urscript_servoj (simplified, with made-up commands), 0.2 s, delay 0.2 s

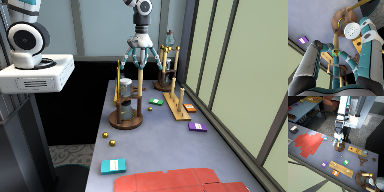R joints -5 9 118 0 52 -81, 501 38 315, 0 0 -100, 7 100 0, 28, tips 0 -23 146, 91 -30 144, 13 17 147, -12 17 146, -91 -30 145. Torso joints 732. Base. Camera 349 -737 531, 20 88 -43, 98 -20 4
servoj([-0.0860, 0.1623, 2.0603, -0.0034, 0.9153, -1.4148])
rq_move(210)
set_thumb([0.000, -0.023, 0.146])
set_index([0.091, -0.030, 0.144])
set_middle([0.013, 0.017, 0.147])
set_ring([-0.012, 0.017, 0.146])
set_little([-0.091, -0.030, 0.145])
set_torso([0.732])
set_base([0.000, 0.000, 0.0000])

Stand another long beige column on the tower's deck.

servoj([-0.0869, 0.1470, 2.0475, -0.0033, 0.9445, -1.4142])
rq_move(206)
set_index([0.110, -0.035, 0.132])
set_middle([0.014, 0.019, 0.146])
set_ring([-0.014, 0.018, 0.146])
set_little([-0.111, -0.037, 0.130])
set_base([0.000, 0.000, 0.0001])
